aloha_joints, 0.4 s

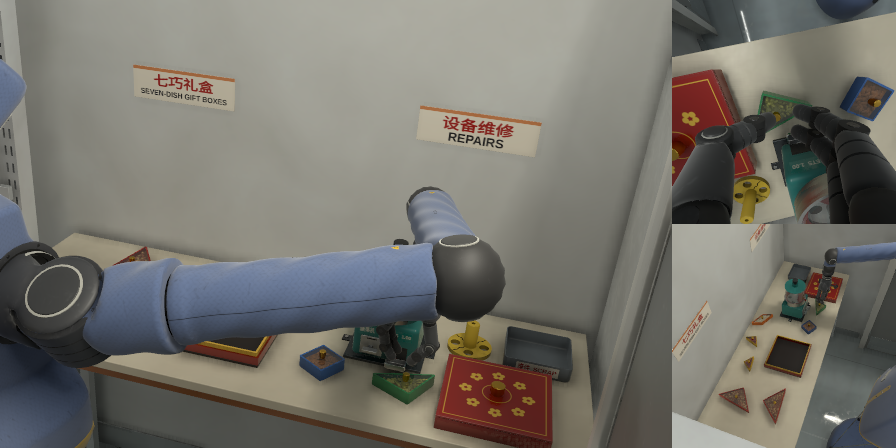R joints 124 68 -131 101 -75 15 36, 688 -568 113, 1 11 -99, 8 99 11, 20, tips 0 -22 177, 15 21 178, -15 21 178. Torso joints 646. Base. Camera -620 -935 1012, 84 36 -41, 42 -90 8
[2.171, 1.182, -2.288, 1.769, -1.313, 0.262, 0.624, 0.13, 0.000, -0.022, 0.177, 0.015, 0.021, 0.178, -0.015, 0.021, 0.178, 0.646, 0.000, 0.000, 0.000]

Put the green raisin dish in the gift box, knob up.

[2.148, 1.152, -2.311, 1.710, -1.274, 0.272, 0.595, 0.14, 0.000, -0.022, 0.177, 0.015, 0.021, 0.178, -0.015, 0.021, 0.178, 0.645, 0.000, 0.000, -0.001]
